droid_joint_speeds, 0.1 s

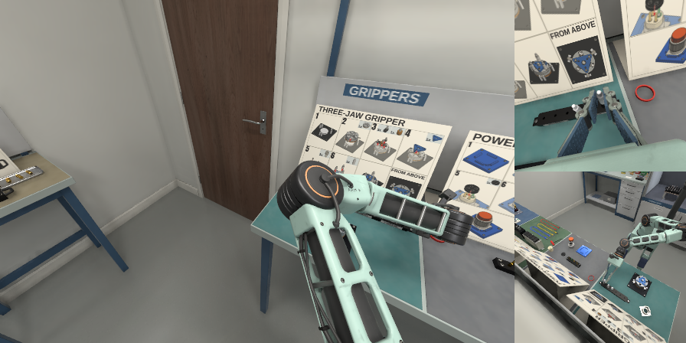R joints -50 67 -78 117 -50 -55 -90, 674 -44 78, 78 -1 -62, 0 -100 1, 14. Torso joints 334. Base. Camera -5 179 606, 70 41 -59, 51 -86 0

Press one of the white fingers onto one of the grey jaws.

[-0.20, -0.13, -0.13, 0.41, 0.01, -0.26, -0.31, 1.00, 0.000, 0.000, 0.000, 0.00]
